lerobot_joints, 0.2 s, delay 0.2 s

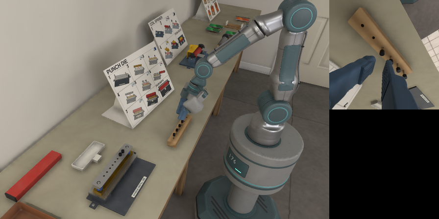R joints 30 1 135 14 29 -25, 396 -181 91, 30 -4 -95, 28 96 5, 19. Torso joints 36. Base. Camera 940 584 820, -41 -69 -60, -88 47 6
{"j1.pos": 30.5, "j2.pos": 0.8, "j3.pos": 134.6, "j4.pos": 14.2, "j5.pos": 29.0, "j6.pos": -25.1, "grip.pos": 21, "t1.pos": 35.9, "forward.pos": 0.0, "left.pos": 0.0, "turn_left.pos": 0.0}

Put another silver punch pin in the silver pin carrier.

{"j1.pos": 30.6, "j2.pos": 2.6, "j3.pos": 135.8, "j4.pos": 15.7, "j5.pos": 26.0, "j6.pos": -26.5, "grip.pos": 21, "t1.pos": 35.9, "forward.pos": 0.0, "left.pos": 0.0, "turn_left.pos": 0.0}
